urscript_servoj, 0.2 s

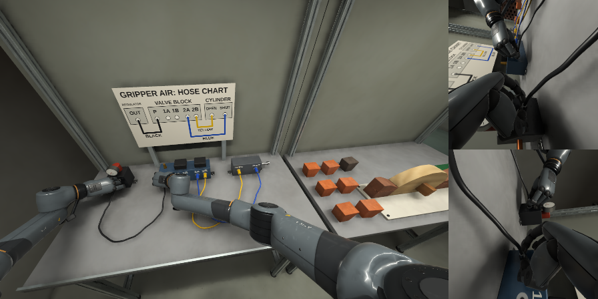R joints 49 0 -66 50 -2 -20 5, 668 196 43, 69 0 -72, 18 97 17, 2, tips 14 32 107, 25 57 110, 6 45 64, -14 42 57. L joints 34 55 -54 39 -18 54 22, 673 422 43, 69 -5 -72, -11 98 -18, 2, tips 14 -32 107, 25 -56 111, 6 -45 64, -14 -43 56. Torso joints 736. Base. Camera 136 -15 651, 76 -13 -64, -17 -99 0
servoj([0.8632, -0.0077, -1.1470, 0.8775, -0.0319, -0.3457, 0.0906]) # right
rq_move(250) # right
set_thumb([0.014, 0.032, 0.107]) # right
set_index([0.025, 0.057, 0.110]) # right
set_middle([0.006, 0.045, 0.064]) # right
set_ring([-0.014, 0.042, 0.057]) # right
servoj([0.6019, 0.9686, -0.9428, 0.6734, -0.3152, 0.9394, 0.3800]) # left
rq_move(250) # left
set_thumb([0.014, -0.032, 0.107]) # left
set_index([0.025, -0.056, 0.111]) # left
set_middle([0.006, -0.045, 0.064]) # left
set_ring([-0.014, -0.043, 0.056]) # left
set_torso([0.736])
set_base([0.000, 0.000, 0.0000])

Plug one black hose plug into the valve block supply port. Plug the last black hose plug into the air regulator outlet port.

servoj([0.8691, -0.0105, -1.1506, 0.8718, -0.0233, -0.3388, 0.0875]) # right
rq_move(247) # right
set_index([0.025, 0.058, 0.110]) # right
servoj([0.6065, 0.9646, -0.9454, 0.6667, -0.3161, 0.9431, 0.3791]) # left
rq_move(245) # left
set_thumb([0.014, -0.030, 0.107]) # left
set_index([0.025, -0.057, 0.111]) # left
set_ring([-0.013, -0.042, 0.056]) # left
set_base([0.000, 0.000, 0.0016])
